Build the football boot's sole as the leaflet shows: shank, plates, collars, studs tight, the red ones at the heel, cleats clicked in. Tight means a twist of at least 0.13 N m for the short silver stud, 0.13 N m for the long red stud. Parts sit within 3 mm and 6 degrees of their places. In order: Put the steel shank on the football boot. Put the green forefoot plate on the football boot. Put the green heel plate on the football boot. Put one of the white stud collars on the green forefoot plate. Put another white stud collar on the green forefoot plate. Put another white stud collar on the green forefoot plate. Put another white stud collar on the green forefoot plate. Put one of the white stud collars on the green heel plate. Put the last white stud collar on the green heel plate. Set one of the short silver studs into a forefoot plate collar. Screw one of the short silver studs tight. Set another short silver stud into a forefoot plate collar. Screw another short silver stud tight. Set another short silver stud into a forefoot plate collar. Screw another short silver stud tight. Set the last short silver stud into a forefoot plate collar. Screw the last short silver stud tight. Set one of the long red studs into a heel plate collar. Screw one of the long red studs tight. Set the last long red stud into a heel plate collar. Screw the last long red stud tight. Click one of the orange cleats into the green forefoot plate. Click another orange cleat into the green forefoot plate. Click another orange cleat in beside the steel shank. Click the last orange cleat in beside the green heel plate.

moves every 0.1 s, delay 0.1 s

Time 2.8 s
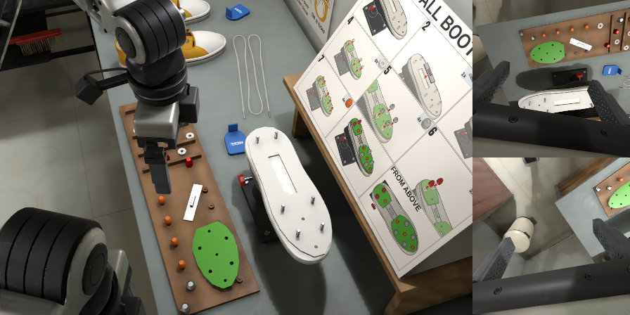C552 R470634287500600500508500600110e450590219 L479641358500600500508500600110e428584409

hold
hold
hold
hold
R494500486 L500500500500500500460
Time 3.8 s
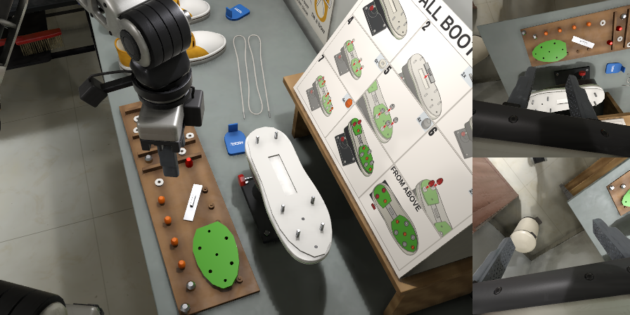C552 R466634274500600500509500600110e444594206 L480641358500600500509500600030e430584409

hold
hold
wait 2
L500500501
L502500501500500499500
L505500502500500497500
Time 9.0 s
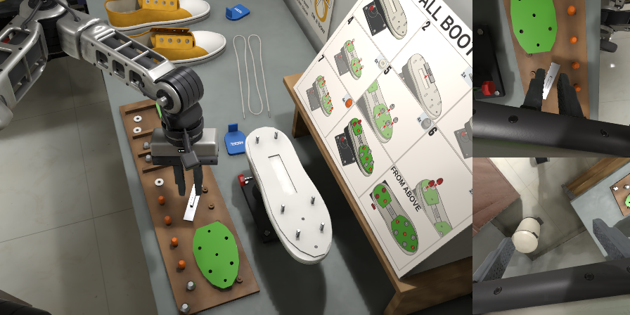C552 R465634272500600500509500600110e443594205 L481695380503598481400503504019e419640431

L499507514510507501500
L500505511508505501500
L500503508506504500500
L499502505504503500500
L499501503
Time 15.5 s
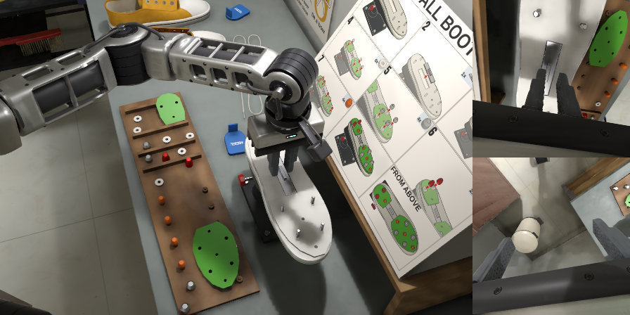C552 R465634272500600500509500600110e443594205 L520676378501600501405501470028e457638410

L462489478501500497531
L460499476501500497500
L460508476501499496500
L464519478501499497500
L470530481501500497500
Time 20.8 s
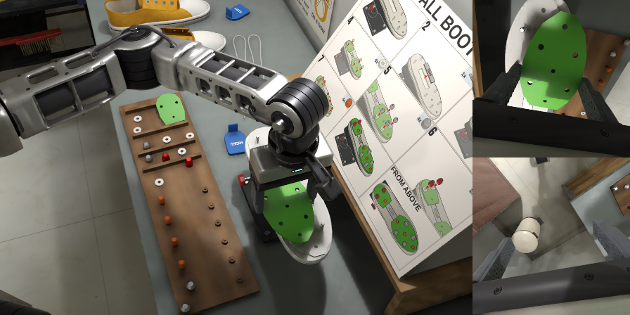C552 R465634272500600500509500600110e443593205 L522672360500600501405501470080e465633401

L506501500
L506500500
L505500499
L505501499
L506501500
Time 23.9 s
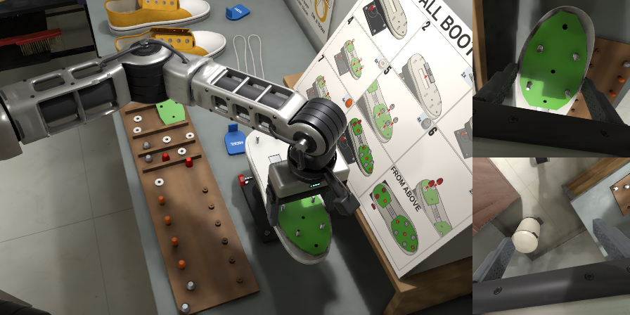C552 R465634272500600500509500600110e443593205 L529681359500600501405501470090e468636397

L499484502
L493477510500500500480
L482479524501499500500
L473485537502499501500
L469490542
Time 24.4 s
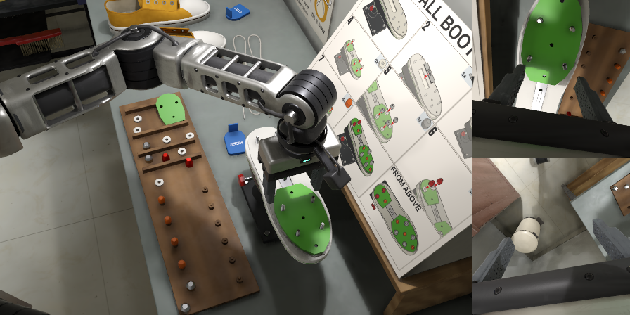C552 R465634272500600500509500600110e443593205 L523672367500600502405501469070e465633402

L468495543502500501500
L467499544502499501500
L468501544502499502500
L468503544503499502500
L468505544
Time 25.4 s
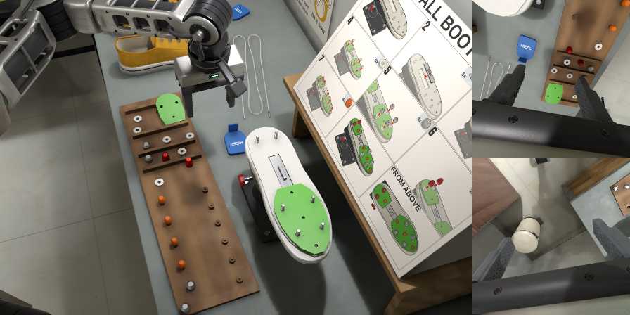C552 R465634272500600500509500600110e443593205 L488675415497599510406500466070e424632430

L470517542503499501500
L472521541503499501500
L473525539503500501500
L474529537502500501500
L477533534502499501500e481500500
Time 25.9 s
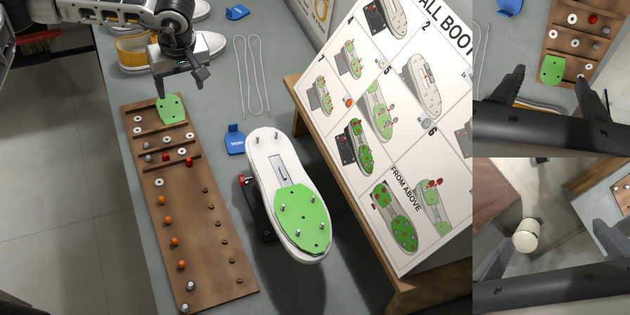C552 R465634272500600500509500600110e443593205 L472687438495599515406500465070e404629432

L482538529
L487537521501499500500
L492530513
L497520506501500500500
L500509502
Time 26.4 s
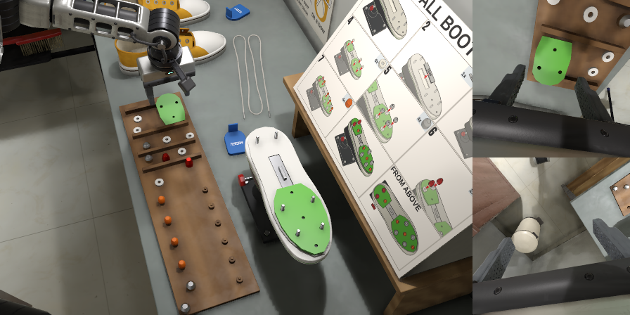C552 R465634272500600500509500600110e443593205 L464705450494598516407500464070e399629432

hold
hold
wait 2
L499507501
L499515502
L499517502
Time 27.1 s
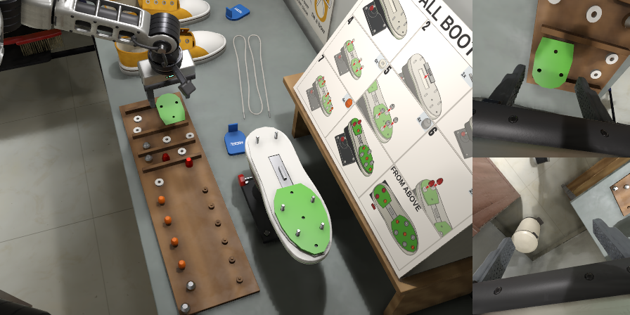C552 R465634272500600500509500600110e443593205 L464708451494598517407500464070e400629432

L498515502
L499511502
L500507502
L500504501
hold
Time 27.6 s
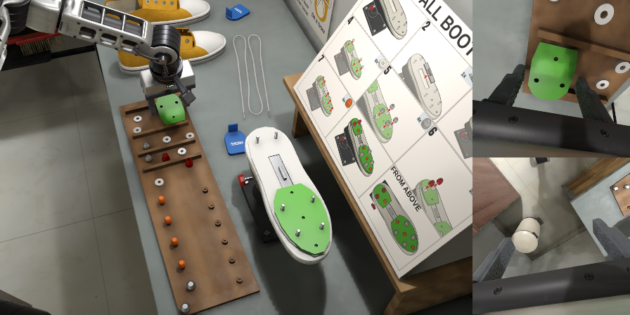C552 R465634272500600500509500600110e443593205 L463715452494598517407500464070e402630432

hold
hold
L500500500500500500460
L500500500500500500460
L500500500500500500460
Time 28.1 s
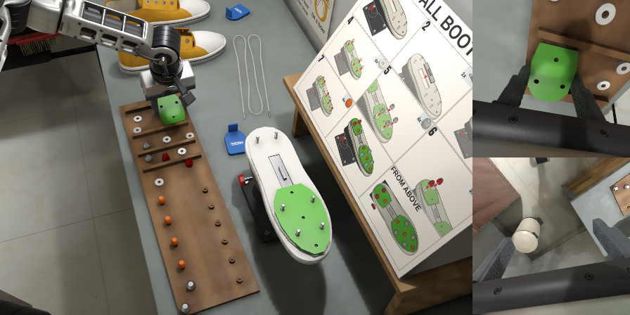C552 R465634272500600500509500600110e443593205 L463715452494598517407500464057e403630432

L500500500500500500490
L500494499500500500490
L501484497500500500490
L506474491
L513466483499501500500
L520463477497501500500
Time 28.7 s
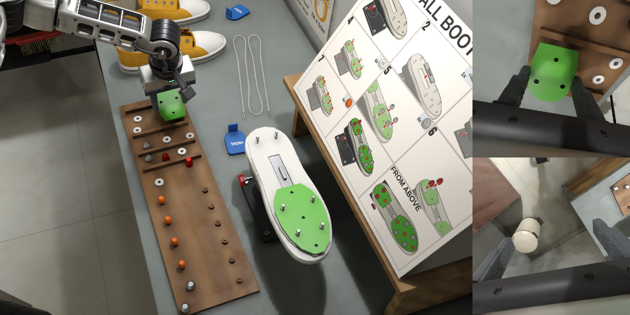C552 R465634272500600500509500600110e443593205 L464709450494598517407500464057e401629432

L524464473497501499500
L527466471497501499500
L528468469496501499500
L529469468496501499500
L530470468496501499500
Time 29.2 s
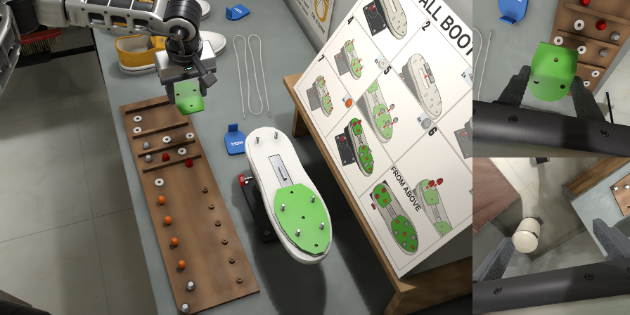C552 R465634272500600500509500600110e443593205 L478689435496599511406500466057e408630432

L531472468496501499500
L531473467497501499500
L531475466497501499500
Re500500500 L532477465497501499500e538496488
L533483465497501499500
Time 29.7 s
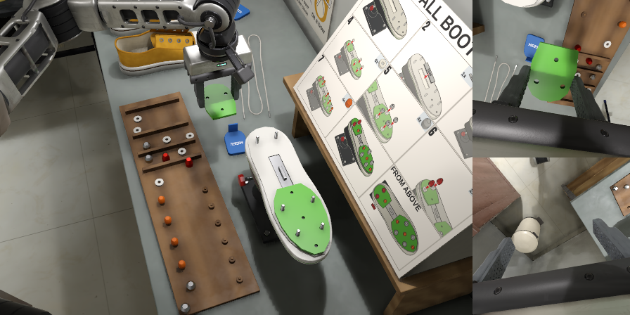C552 R465634272500600500509500600110e443593205 L495673417498600505405500468057e427633429

L534490465497501499500
L527501471
L516512483499500499500
L506514493
L501507499
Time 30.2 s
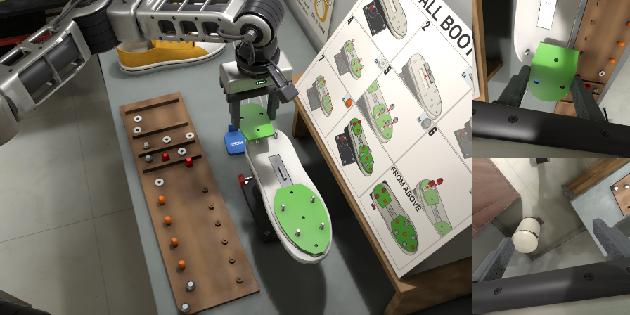C552 R465634272500600500509500600110e443593205 L510671401499600501405499469057e443632422

L500501500
L500500500
hold
L501500500
L503500498
L505501497
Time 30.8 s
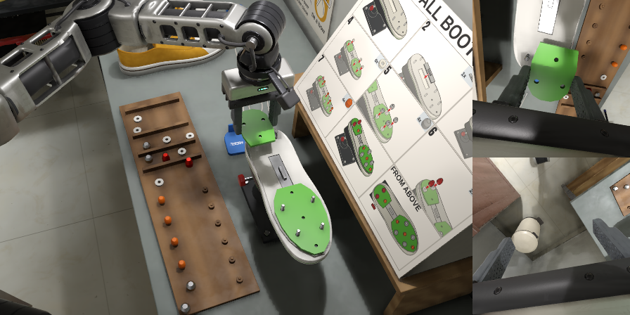C552 R465634272500600500509500600110e443593205 L511672400499600500405499469057e444632421

L505501498
L505501498
L505501497
L505501497
L505501498
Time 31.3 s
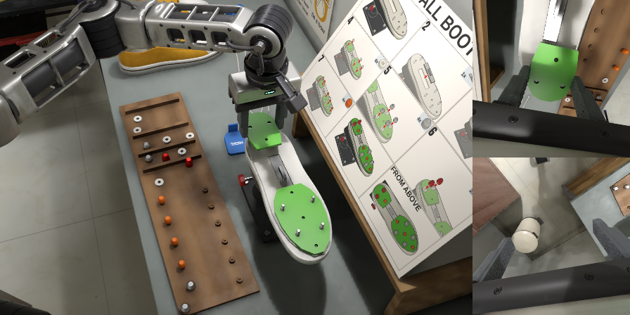C552 R465634272500600500509500600110e443593205 L514673399499600500405499469057e446633420

L505501498
L505501497
L504501497
L504502498
L503504499
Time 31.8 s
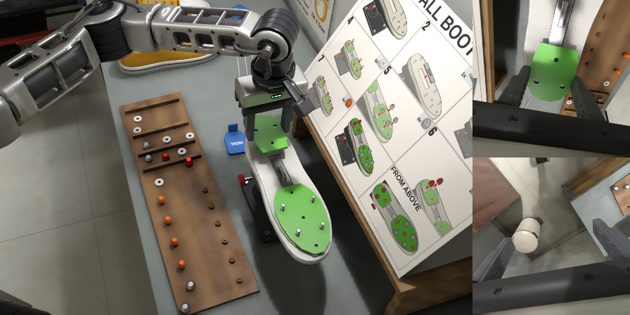C552 R465634272500600500509500600110e443593205 L516674397499600500405499469057e449633418

L502505499
L501505500
L500505500
L499505500
L500504500
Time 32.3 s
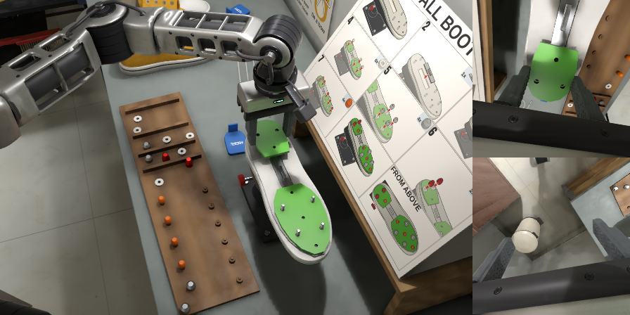C552 R465634272500600500509500600110e443593205 L517676397499600500405499469057e449633418

L500504500
L500505500
L500505501
L500505500
L500505500
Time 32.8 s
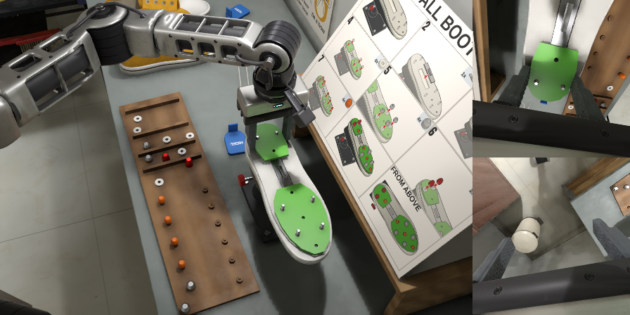C552 R465634272500600500509500600110e443593205 L517679397499600500405500469057e449634418

L500505500
L500504500
hold
hold
L500501500500500500510
L500501500500500500509
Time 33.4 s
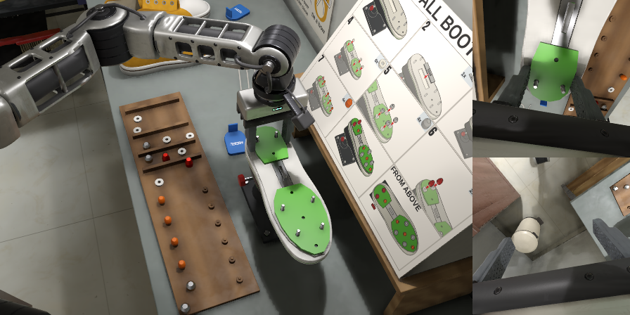C552 R465634272500600500509500600110e443593205 L517681397500600500405500469057e449635418

hold
hold
L500494500
L499484501
L491480505500500500461
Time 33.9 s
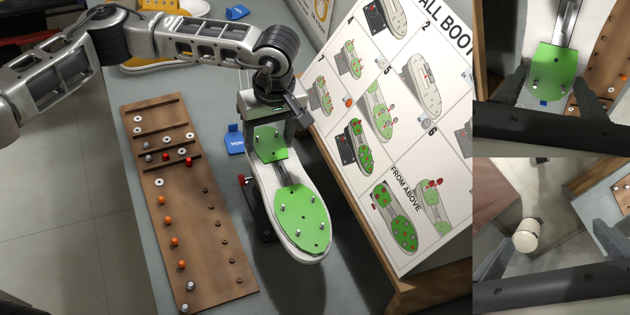C552 R465634272500600500509500600110e443593205 L517680397500600500405500469066e449635418

L476482513500499500500
L464490519500498500500
L459500522500498500500
L458510522500498500500
L459517522500497501500
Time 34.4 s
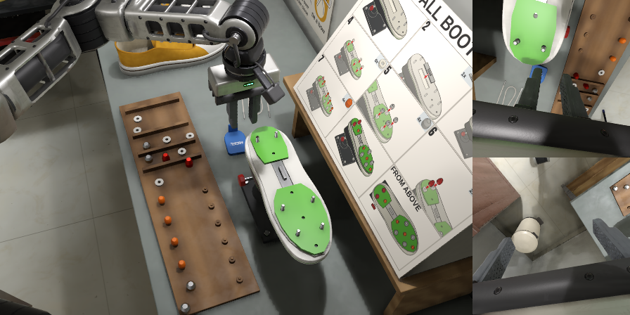C552 R465634272500600500509500600110e443593205 L503673405500600501406500467027e435633426

L460522521500497501500
L462526520499498500500
L465530519499498500500
L469535517500497500500
L475539513
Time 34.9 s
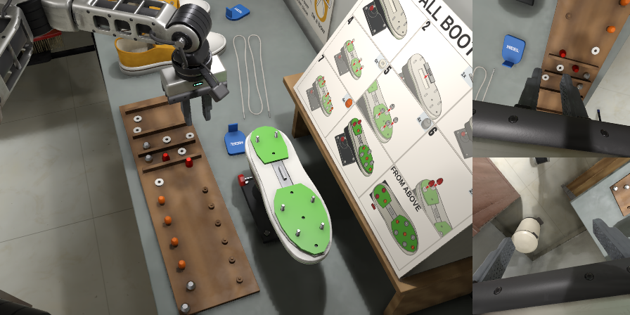C552 R465634272500600500509500600110e443593205 L481686416500600500407500463027e411631432

L482541510500498500500
L489537506
L494529503
L498518501
L500507500
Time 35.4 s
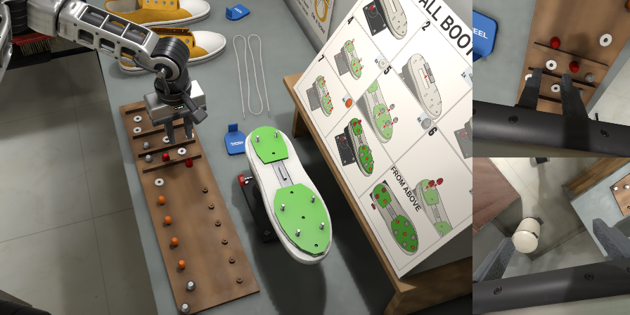C552 R465634272500600500509500600110e443593205 L472707421500600500409500460027e404629432

hold
hold
L500508500
L500515500
L500517501
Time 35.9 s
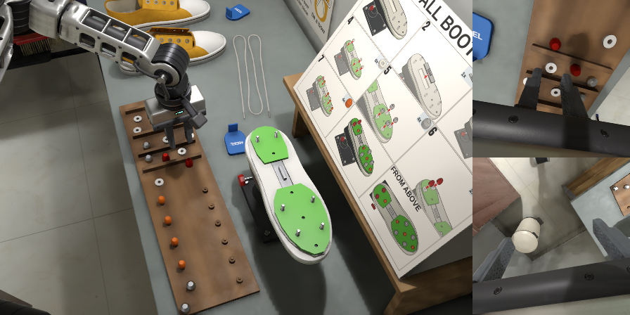C552 R465634272500600500509500600110e443593205 L472710421500600500409500460027e405629432

L500515500
L500511500
L501507500500500500500
hold
L500501500
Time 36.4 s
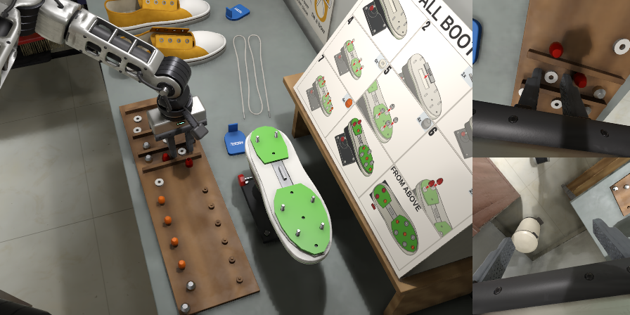C552 R465634272500600500509500600110e443593205 L472717421500600500409500460027e408631432

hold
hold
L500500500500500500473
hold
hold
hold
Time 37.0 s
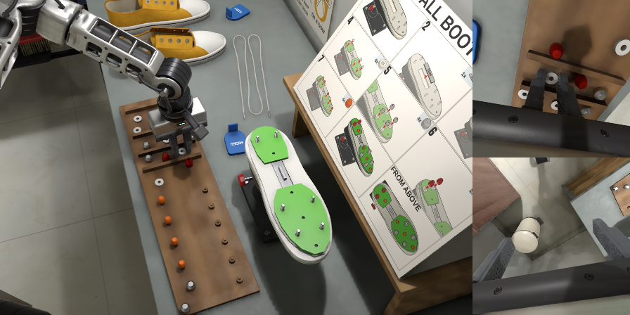C552 R465634272500600500509500600110e443593205 L472717421500600500409500460016e408631432

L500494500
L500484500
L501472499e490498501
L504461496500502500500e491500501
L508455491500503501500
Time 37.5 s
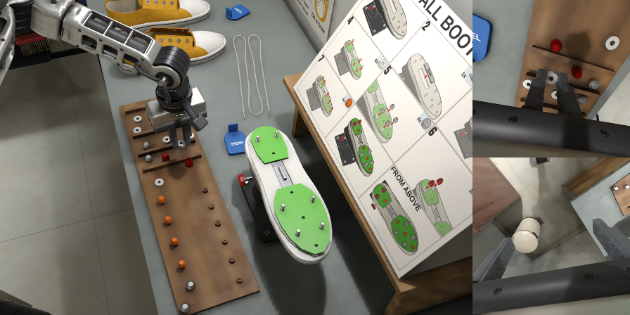C552 R465634272500600500509500600110e443593205 L473708421500600500408501460017e406630432

L512454487500503501500
L518457481500503500500
L523461476500504500500
L526465473500504501500
L528469470500504500500
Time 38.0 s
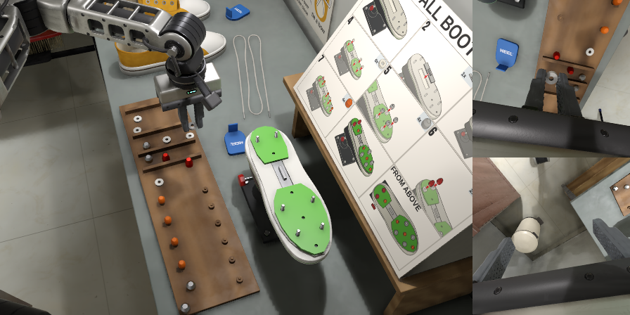C552 R465634272500600500509500600110e443593205 L482684411500600500406500467016e411631432

L530473468500504500500
L532477467500504500500
L533480465500504500500
Re500500500 L534483464500504500500e544496480
L534486464500504499500
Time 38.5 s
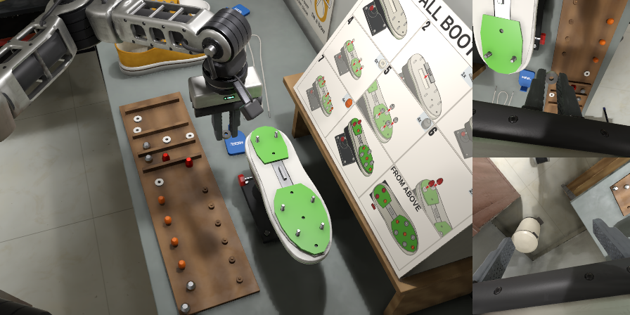C552 R465634272500600500509500600110e443593205 L499670392499600500403499474016e435633426

L535488464500504499500
L535491463500504500500
L535494463500504500500
L535497463500504499500
L536499462500504499500
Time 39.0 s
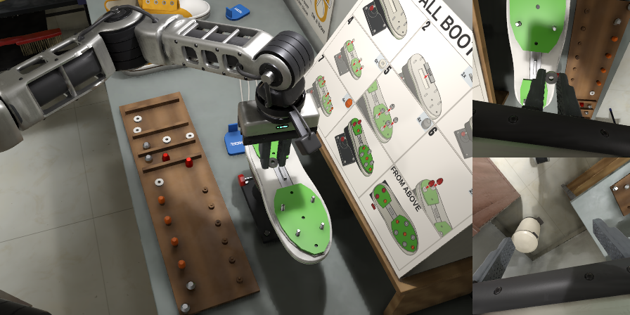C552 R465634272500600500509500600110e443593205 L519665372499600500402499481016e458630410

L535503463500503499500
L534509465500503499500
L527514473
L516517484
L507515494
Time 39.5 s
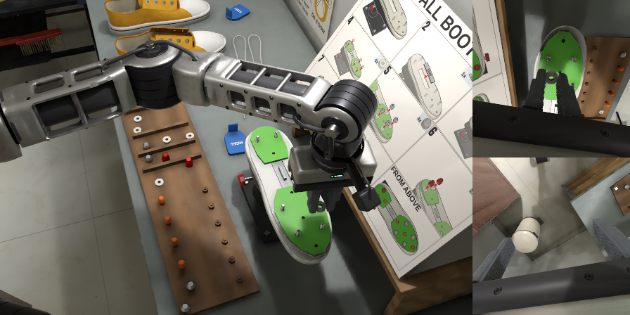C552 R465634272500600500509500600110e443593205 L536669354499600501401499486016e473629387

L502508499
hold
hold
hold
L500502499
L500503497
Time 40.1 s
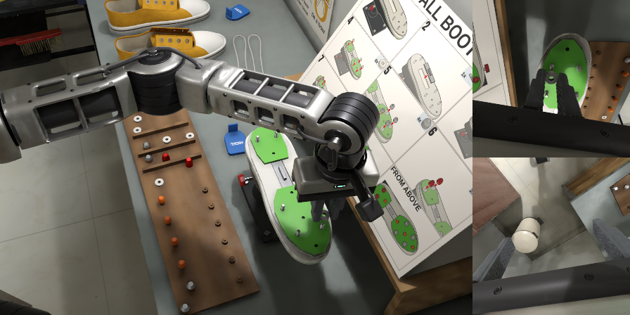C552 R465634272500600500509500600110e443593205 L537672353500600500401500486016e474630386

L501504497
L501505498
L500506500
L500505500
L500504500
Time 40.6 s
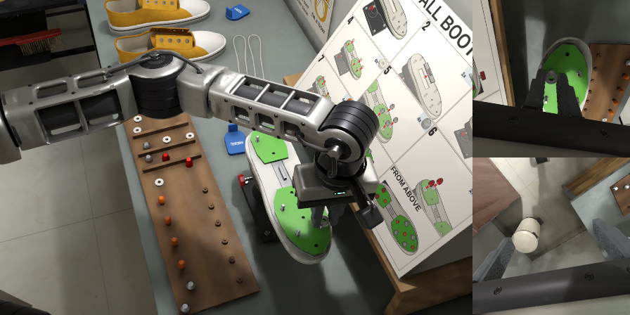C552 R465634272500600500509500600110e443593205 L537675352500600500401500486016e474632385

L500505500
L500505500
L500505500
L500505500
L500505501
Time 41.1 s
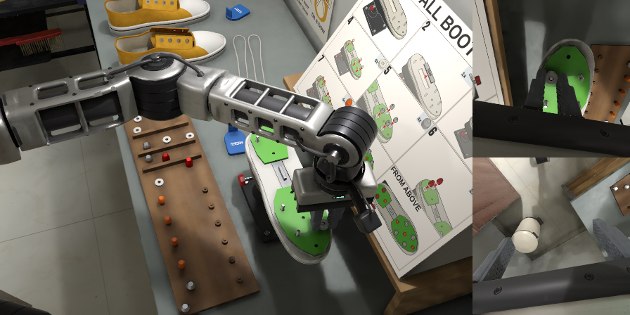C552 R465634272500600500509500600110e443593205 L537678352500600500401500486016e474633385

L500505500
L500505500
hold
hold
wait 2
L500501500500500500510
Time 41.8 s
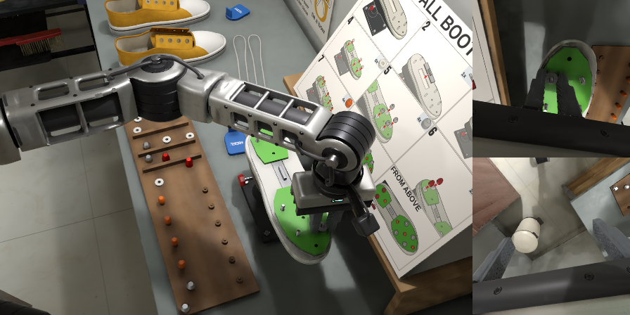C552 R465634272500600500509500600110e443593205 L537680352500600500401500486016e474634386

L500501500500500500509
hold
hold
L500494500
L499483501
L491476506
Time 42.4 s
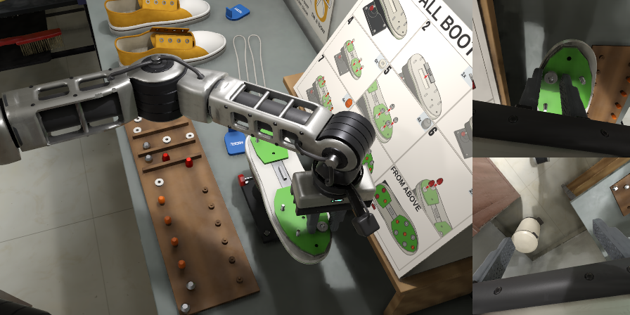C552 R465634272500600500509500600110e443593205 L537679352500600500401500486025e474634386

L477476515
L466482522500499500500
L460490526500498500500
L457499528499498501500
L456505528
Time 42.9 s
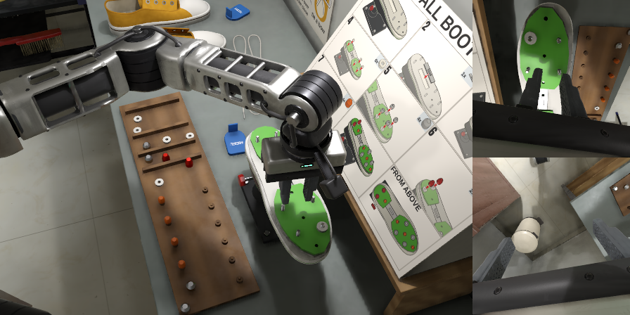C552 R465634272500600500509500600110e443593205 L523669361501600500401501485025e465631401

L456508528500498501500
L457511527
L458513527500498501500
L458515527500498501500
L458517527500498501500
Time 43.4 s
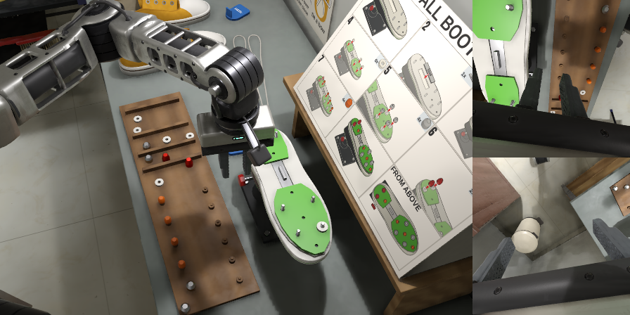C552 R465634272500600500509500600110e443593205 L500673376501600500402501482025e445634421

L459519526
L461522525500498501500
L462524524
L464527523500498500500
L466531522
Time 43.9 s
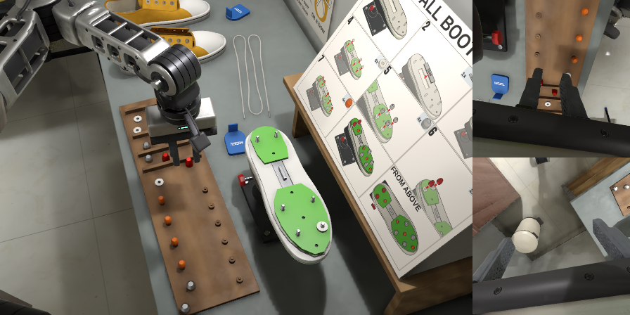C552 R465634272500600500509500600110e443593205 L477684390500600500402500479025e418632431

L470535519500499501500
L476538516500499501500e476496501
L484536511500499500500
L492528505
L497518502
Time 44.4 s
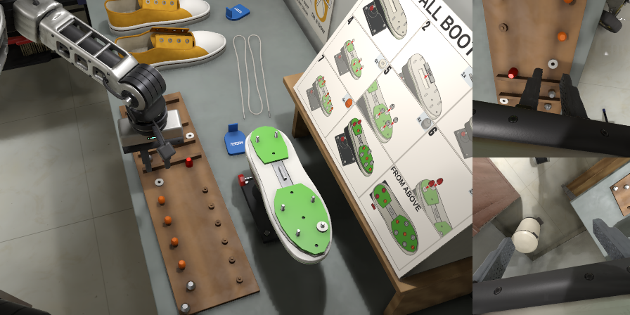C552 R465634272500600500509500600110e443593205 L462704400500600500403500476025e401628432

hold
L500501500
hold
hold
L500508500
L500515500
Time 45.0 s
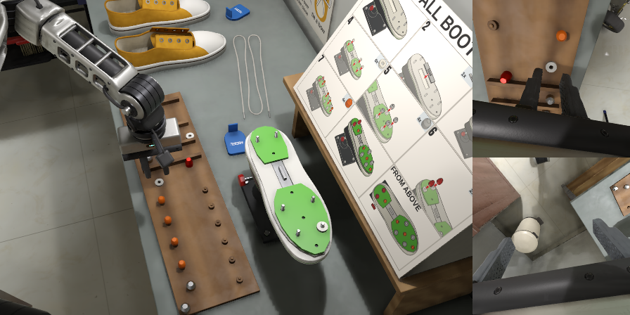C552 R465634272500600500509500600110e443593205 L462708400500600500403500476025e402629432

L500517500
L500515500
L500511500
L500507500
hold
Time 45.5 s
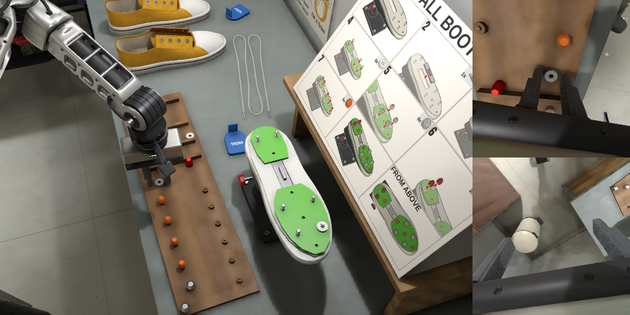C552 R465634272500600500509500600110e443593205 L462716400500600500403500476025e405630432

L500501500
hold
hold
L500500500500500500474
hold
hold
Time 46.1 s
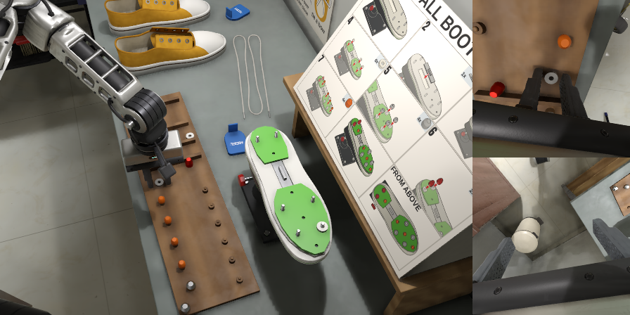C552 R465634272500600500509500600110e443593205 L462717400500600500403500476017e406630432

hold
L500498500
L500489499
L502478498
L511469491
L522464483499501500500
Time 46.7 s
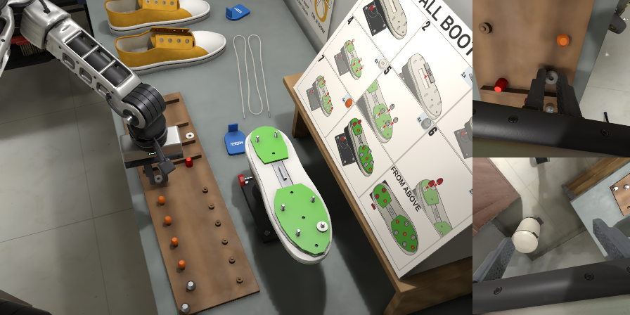C552 R465634272500600500509500600110e443593205 L462712400500600500403500476016e404629432

L529464478500502501500
L532466476500502501500
L534468474500502500500
L535469473
L536470472500502500500
